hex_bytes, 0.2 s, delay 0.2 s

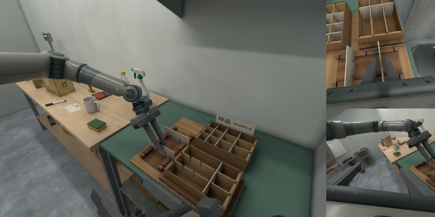R -101 343 222, -71 13 69, 62 56 54, 128. L -29 501 524, 44 82 -37, -64 0 -77, 24. Camera 573, -2 51 86, 100 4 0

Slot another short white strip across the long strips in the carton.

800800800800800800000800800800800800800CF9
